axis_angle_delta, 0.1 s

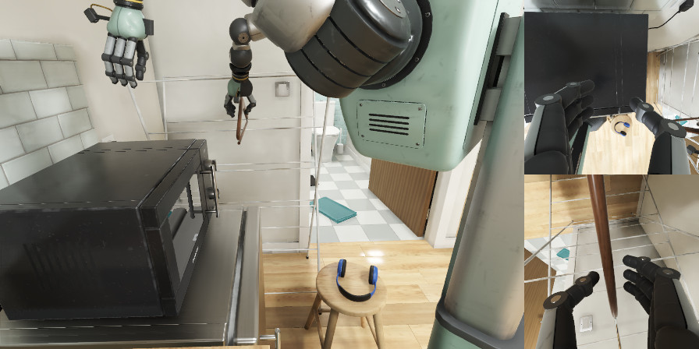R 746 -165 1169, 45 -29 -85, 69 71 12, 35, tips 0 -27 145, 23 25 147, 0 25 147, -23 25 147. L 624 272 1322, 24 7 -97, 61 -79 10, 52, tips 0 36 145, 23 -34 147, 0 -34 147, -23 -34 147. Camera -104 548 1338, 67 -64 -38, -71 -71 -4

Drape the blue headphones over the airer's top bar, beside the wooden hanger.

right position: -0.4 0.2 0.8; gripper: 3.6; thumb: 0.0 0.0 0.0; middle: 0.0 0.0 0.0; ring: 0.0 0.0 0.0
left position: 0.0 0.0 0.0; gripper: 5.3; thumb: 0.0 0.0 0.0; index: 0.0 0.0 0.0; middle: 0.0 0.0 0.0
